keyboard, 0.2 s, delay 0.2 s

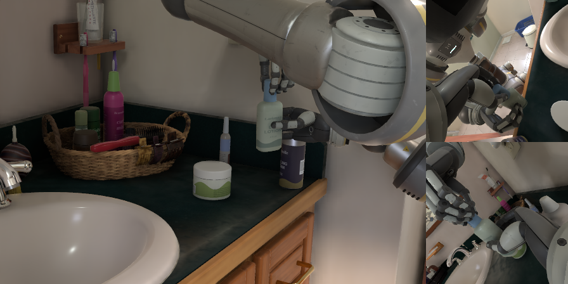R 118 301 1280, -88 2 -47, -47 -6 88, 23, tips 12 19 105, 18 55 106, 3 55 105, -11 54 102, -23 53 92. L 115 236 1275, -2 100 -4, -34 3 94, 12, tips 19 -27 104, 18 -55 105, 2 -49 104, -11 -47 102, -23 -49 92. Camera 1318, 1 26 97, 100 -4 0

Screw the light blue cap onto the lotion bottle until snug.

R> x13 thumb -1 -21 7 index 0 12 4 middle 0 5 2 ring 0 2 0 L> x12 thumb -1 0 0
